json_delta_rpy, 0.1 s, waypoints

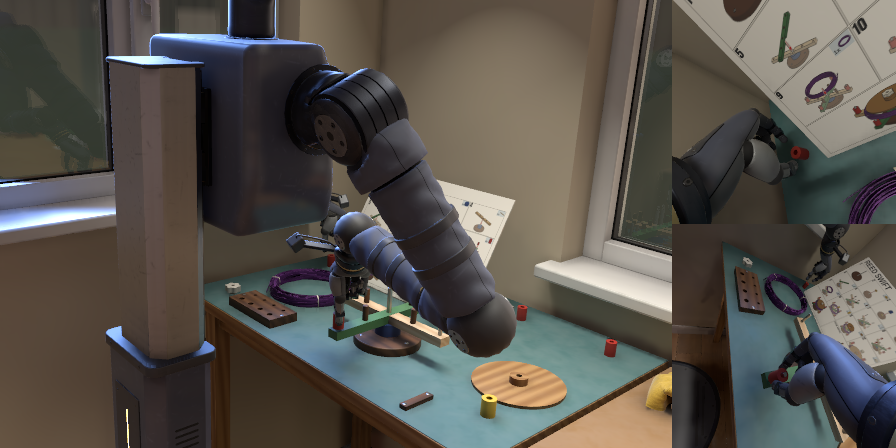R 274 30 95, -1 0 -100, 62 79 0, 8, tips 15 30 124, 15 60 125, 7 45 63, -10 42 56, -22 42 51. L 608 451 59, -2 14 -99, -99 -14 0, 19, tips 15 -23 125, 15 -71 126, 6 -43 75, -10 -40 66, -21 -39 59. Base. Camera -588 -953 658, 63 73 -28, 76 -64 4

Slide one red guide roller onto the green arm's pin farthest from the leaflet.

{"right": {"position": {"x": 0.7, "y": -0.4, "z": 0.8}, "rotation": {"roll": 0.2, "pitch": 0.1, "yaw": 0.0}, "grip": 0.00, "thumb": {"thumb_x": -1.0, "thumb_y": 0.0, "thumb_z": 0.0}, "index": {"index_x": 0.0, "index_y": -1.0, "index_z": 0.0}, "middle": {"middle_x": 0.0, "middle_y": 0.1, "middle_z": 0.0}, "ring": {"ring_x": -0.1, "ring_y": 0.2, "ring_z": 0.0}, "little": {"little_x": 0.7, "little_y": -0.8, "little_z": 0.4}}, "left": {"position": {"x": -0.1, "y": -0.1, "z": 0.1}, "rotation": {"roll": -0.1, "pitch": 0.0, "yaw": -0.8}, "grip": 0.19, "thumb": {"thumb_x": 0.2, "thumb_y": 0.1, "thumb_z": 0.0}, "index": {"index_x": -0.2, "index_y": 0.2, "index_z": -0.3}, "middle": {"middle_x": -0.1, "middle_y": 0.1, "middle_z": 0.0}, "ring": {"ring_x": -0.1, "ring_y": 0.0, "ring_z": -0.7}, "little": {"little_x": 0.3, "little_y": 0.0, "little_z": 0.1}}}
